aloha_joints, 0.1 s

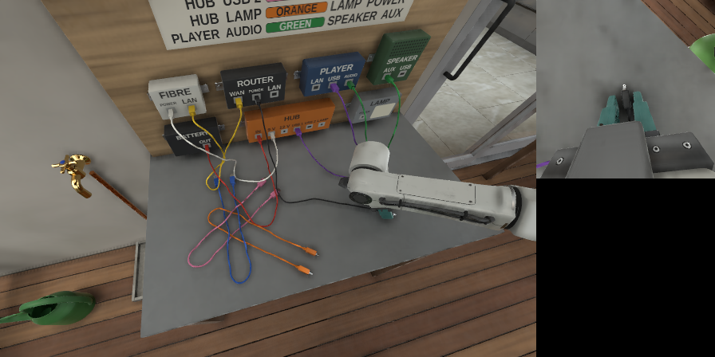R joints 69 67 -121 108 52 -103 171, 686 -225 20, -28 -47 -84, -87 50 1, 26. Torso joints 494. Base. Head -14 57. Camera 510 178 602, 53 -13 -84, -24 -97 0
[1.200, 1.163, -2.108, 1.879, 0.906, -1.806, 2.988, 0.27, 0.494, 0.000, 0.000, 0.000, -0.244, 0.995]

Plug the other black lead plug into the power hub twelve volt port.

[1.204, 1.164, -2.110, 1.885, 0.899, -1.804, 2.993, 0.00, 0.494, 0.000, 0.000, 0.000, -0.244, 0.995]
